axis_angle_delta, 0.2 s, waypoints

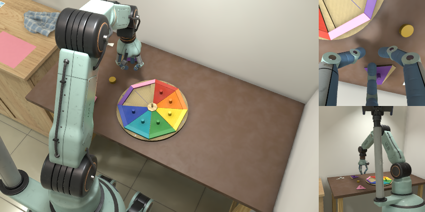R 471 112 81, -1 -1 -100, 19 98 -1, 27, tips 0 -22 147, 19 11 146, -18 11 146. Base. Camera -188 -351 1025, 48 24 -84, 45 -89 0

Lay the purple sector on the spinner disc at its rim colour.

position: 8.4 5.0 -1.0; rotation: 0.02 -0.02 1.00 24.5; gripper: 2.8; thumb: 0.0 -0.1 0.0; index: 0.0 0.1 0.0; middle: 0.0 0.0 0.0
base: -0.1 0.0 0.0
